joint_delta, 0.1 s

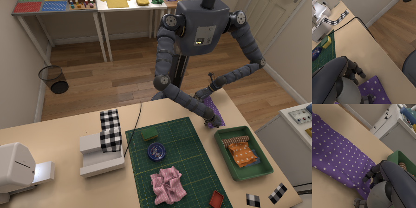R joints 61 23 -92 73 97 -42 -51, 515 -7 769, 0 0 -100, 3 100 0, 25, tips 15 19 124, 15 74 125, 6 43 74, -10 40 66, -21 40 60. L joints 44 36 -91 114 52 -45 -13, 303 0 770, 1 0 -100, 3 100 0, 25, tips 15 -19 124, 15 -74 125, 6 -43 74, -10 -40 66, -22 -39 59. Torso joints 729. Base. Camera 874 -573 1677, -54 23 -81, 28 96 8

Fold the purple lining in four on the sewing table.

R514507496518500497516499t500499500i500500500m500500500r500500500l500500500 L508504506517503486509499t500500500i500500500m500500500r500500500l500500500 B500500500
